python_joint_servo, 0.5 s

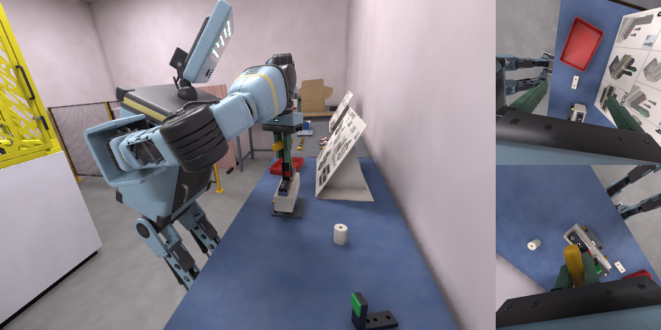R joints 125 23 -78 99 -78 104 -168, 455 -68 217, 0 0 -100, -92 40 0, 17. L joints 144 56 -88 118 118 -105 -20, 383 253 272, 0 -1 -100, 100 6 0, 110. Torso joints 426. Base. Camera 614 -677 430, -39 85 -35, 92 38 -10
right.servo_j([2.183, 0.396, -1.360, 1.732, -1.354, 1.819, -2.925])
right.gripper.move(0.017)
left.servo_j([2.522, 0.978, -1.535, 2.059, 2.065, -1.828, -0.354])
left.gripper.move(0.110)
torso.move(0.426)
base.move(0.000, 0.000, 0.000)

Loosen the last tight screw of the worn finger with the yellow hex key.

right.servo_j([2.232, 0.398, -1.383, 1.680, -1.321, 1.819, -2.791])
right.gripper.move(0.000)
